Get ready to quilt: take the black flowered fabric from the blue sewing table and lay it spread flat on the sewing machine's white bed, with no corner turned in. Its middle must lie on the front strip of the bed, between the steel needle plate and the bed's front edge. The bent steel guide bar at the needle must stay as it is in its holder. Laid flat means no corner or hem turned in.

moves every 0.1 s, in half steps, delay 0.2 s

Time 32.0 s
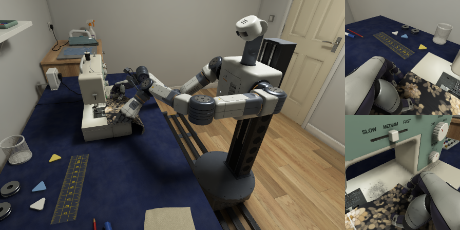C534 R420635493462579451421500562030t516516623i515578624m506544574r490540566l478539560e513652534 L438635441440579515524500597031t517485625i515420625m506457574r490460566l478461559e531593401

Rm500500497r500500497l501500497 L498506493500500500500
Rt499506499i500497500m500500497r500500497 Lt498493499i500505500m500500497r500500497
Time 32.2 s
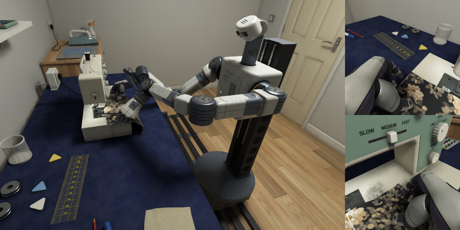C534 R419635494462579451421500562020t517524624i516573625m506544572r490540564l479539558e512651535 L438635440440579515524500597022t518478624i515425625m506457573r490460565l479461559e532593400

Rt498504500i499499500m500500497r500500497l500500498 L499504498t497505500i500498500m500500502r500500502l500500502
Rt498502500m500500497l500500498 Lt496507500r500500502l500500502
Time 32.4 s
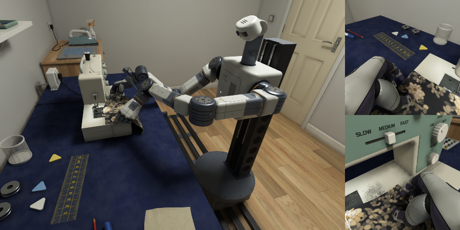C534 R419635495462579451421500562016t517526624i516570625m506544570r490540563l479539557e512651535 L438635440440578515524500597017t518475624i516429625m506457571r490460563l479461557e532593400

R498506501t498500500i499501500r500501499l500501499 L498504500t495508500
R490506506m500500501 L493504504t495506500r500500501l500500501
